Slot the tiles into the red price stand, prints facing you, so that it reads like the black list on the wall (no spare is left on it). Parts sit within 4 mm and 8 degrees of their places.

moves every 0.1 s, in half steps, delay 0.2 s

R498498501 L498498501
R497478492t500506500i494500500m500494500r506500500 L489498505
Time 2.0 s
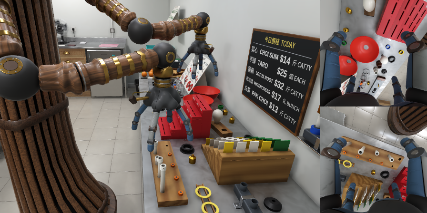C523 R504605436500600500532500595195t500390679i609500679m500609679r391500679e413541385 L556583575500600500468500405195t500610679i610500679m500390679r390500679e478522507

R493450480t500512500i489500500m500489500r511500500 L475498510
R491434470500518497500t500511500i489500500m500489500r511500500 L458498517
R489436464500542497500t500509500i489500500m500489500r511500500 L446498524
R489450464500556497500t500506500i489500500m500489500r511500500e489488481 L438500527
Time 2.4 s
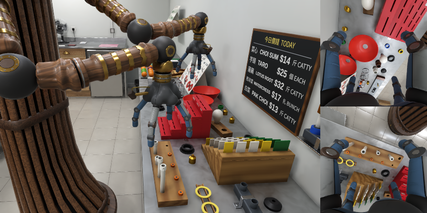C523 R504598433500600500534500594182t500399679i601500679m500601679r399500679e413539383 L553582576500600500468500405195t500610679i610500679m500390679r390500679e477523506

R493464469502562496500t500505500i489500500m500489500r511500500e491482477 L436500528e486508490
R494472470499564496500t500505500i489500500m500489500r511500500e493478476 L436500531e497484482
R494476470499562496500t500507500i489500500m500489500r511500500e491484480 L434500532e496486483
R493476469499562496500t500508500i491500500m500491500r509500500e491480477 L433498530e491500491
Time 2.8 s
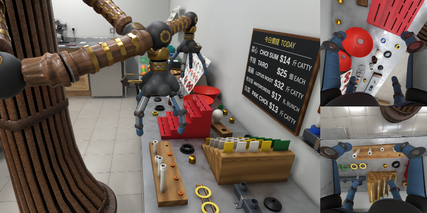C523 R502588425504600500571497571161t500408679i588500679m500588679r412500679e409537379 L540582582501600500468500405195t500610679i610500679m500390679r390500679e473526504

R490480468499562496500t500508500i496500500m500496500r504500500e492482479 L433500530e499490488
R491482467498562497500t500508500i497500500m500497500r503500500e494476477 L433500530e504482488
R492484464498562497500t500501500i494500500m500494500r506500500e497472478 L433498530e497496495
R492486464498562497500t500511500i477500498m500477498r523500498e497468475 L434498532e494508502
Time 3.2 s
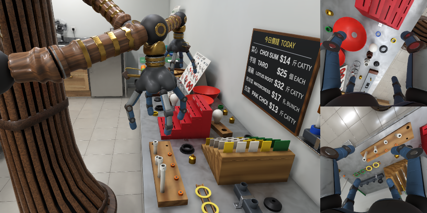C523 R501584417507600496597494524141t500418679i579500679m500579679r421500679e405532372 L524583589501600500468500405195t500610679i610500679m500390679r390500679e471523500

R490488465498562497500t500502500i500500499m500500499r500500499e499476481 L434500532e507488495
R492490464496562498500t500508500i495500500m500495500r505500500e502474482 L435500529e513478494
R492492464496562498500t500498499i512500500m500512500r488500500e507462478 L435500529e506494501
R492492464494562499500i507500500m500507500r493500500e507468483 L434500532
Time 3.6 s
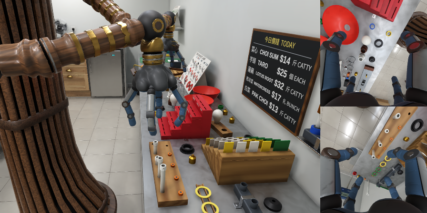C523 R499581410506599492598492483124t500424679i568500678m500568678r432500678e404528368 L511582594501600500467500405195t500610679i610500679m500390679r390500679e471523499

R492492464494564499500e510468486 L434500532e504506509
R492494464494564499500t500499500e511466485 L434500532e519482506
R492494461494562499500e513460484 L434500532e520482508
R493494463496562501500e515454482 L433500530e510502515
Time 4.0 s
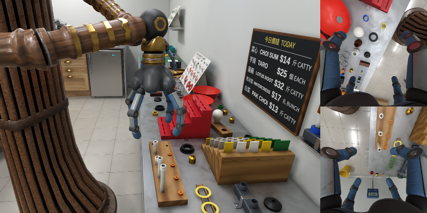C523 R498580401502599486578490439134t500423678i576500679m500576679r424500679e404521364 L497582601501600500467500405195t500610679i610500679m500390679r390500679e472523501

R493492463496562501500e516454484 L433500530
R492494461496562501500e517454486 L438500529e511506519
R492494461497562502500e513464491 L445500529e527482518
R492492457497554502500e509462489 L455500522e525480514
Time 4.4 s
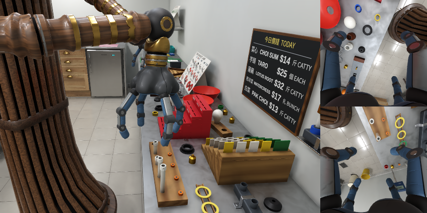C523 R496579392494598483541487410134t500423679i577500679m500577679r423500679e406512360 L483583607500600500467500405195t500610679i610500679m500390679r390500679e475523504

R490492451497540502500e502470489 L465500517e512496511
R491492460498524501500e498486494 L478500511
R495496482
hold
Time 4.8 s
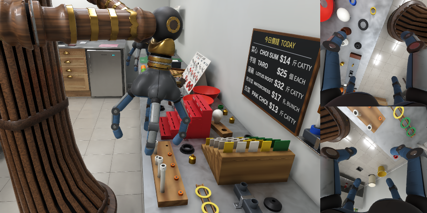C523 R495578381486598484506485401134t500423679i577500679m500577679r423500679e406504357 L474583611500600500468500405195t500610679i610500679m500390679r390500679e480521508

hold
hold
hold
R498496504
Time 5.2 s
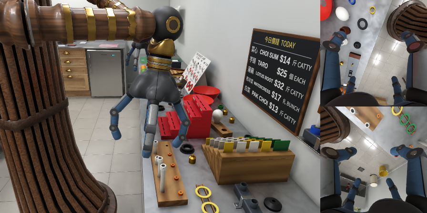C523 R494578380486598485504485401134t500423679i577500679m500577679r423500679e406504356 L473583611500600500468500405195t500610679i610500679m500390679r390500679e480521509

R497496507 L496500505
R497496507
hold
hold
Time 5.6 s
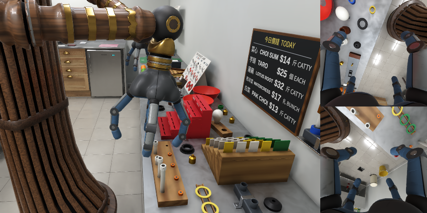C523 R494578380486598485505485401134t500423679i577500679m500577679r423500679e406504356 L473583611500600500468500405195t500610679i610500679m500390679r390500679e480521509

hold
B501499502
B502497510
B505494521
B508490531
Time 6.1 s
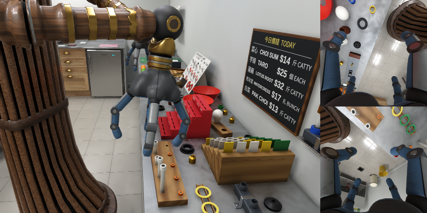C523 R495578381486598485505485401134t500423679i577500679m500577679r423500679e406504356 L473583612500600500468500405195t500610679i610500679m500390679r390500679e480521509

B511487541
B513484550
R498498501 B516482558
B518480565
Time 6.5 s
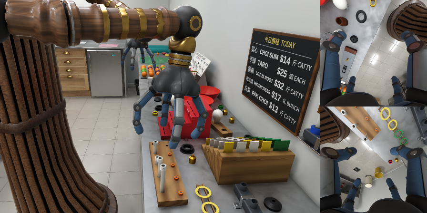C523 R511578390488598483516485402134t500423679i577500679m500577679r423500679e422504356 L464583617500600500479500402195t500610679i610500679m500390679r390500679e482521515

B519479571
B520478575
B521477577
B521477578
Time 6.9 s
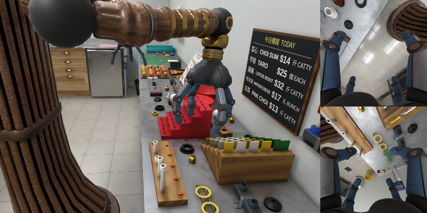C523 R542578416492598481538486409134t500423679i577500679m500577679r423500679e467504363 L444583626500600500502500400195t500610679i610500679m500390679r390500679e485521532

L497500502 B520477577
B520477575
B519478572
B518480567
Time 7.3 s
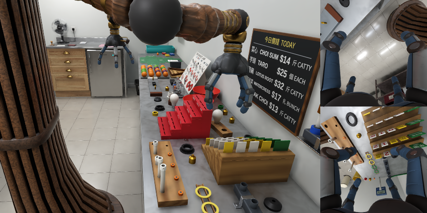C523 R567578449496598479558485420134t500423679i577500679m500577679r423500679e506504380 L422583630500600500525500403195t500610679i610500679m500390679r390500679e484521548

B516482560
B514484553
B511487544
B509489534
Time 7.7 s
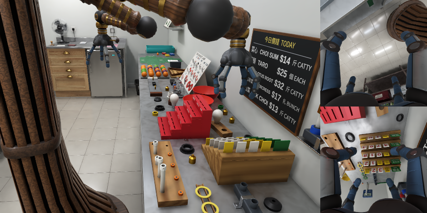C523 R579578476500598479571485431134t500423679i577500679m500577679r423500679e528504395 L406583629500600500541500409195t500610679i610500679m500390679r390500679e481521558

B506492524
B503496514
hold
hold
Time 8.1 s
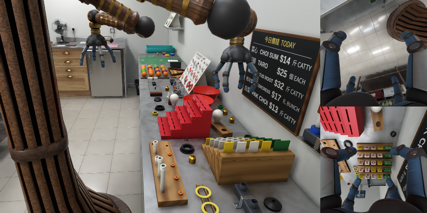C523 R584578491502598479577485438134t500423679i577500679m500577679r423500679e543504408 L397583628500600500550500413195t500610679i610500679m500390679r390500679e479521565

hold
hold
hold
R504502492t500503500i497500500m500497500r503500500
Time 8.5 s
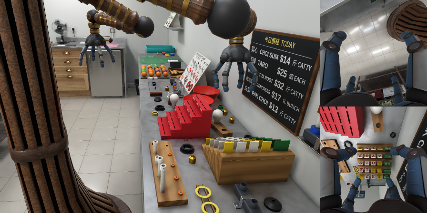C523 R584578492502598479577485438134t500423679i577500679m500577679r423500679e544504409 L396583628500600500550500413195t500610679i610500679m500390679r390500679e478521566

R508502484t500508500i492500500m500492500r508500500
R513504476t500512500i488500500m500488500r512500500
R518506473503500500500t500512500i488500500m500488500r512500500
R521508468504500499500t500512500i488500500m500488500r512500500
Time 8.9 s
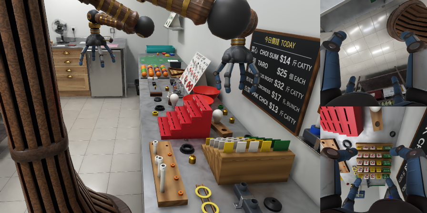C523 R586579489502598479577485438121t500430679i570500679m500570679r430500679e543504407 L397583628500600500550500413195t500610679i610500679m500390679r390500679e478521566

R525508465504500499500t500512500i488500500m500488500r512500500e493498480
R525508465504500499500t500512500i488500500m500488500r512500500
R526508464504500499500t500512500i488500500m500488500r512500500
R525510465506500501500t500512500i488500500m500488500r512500500
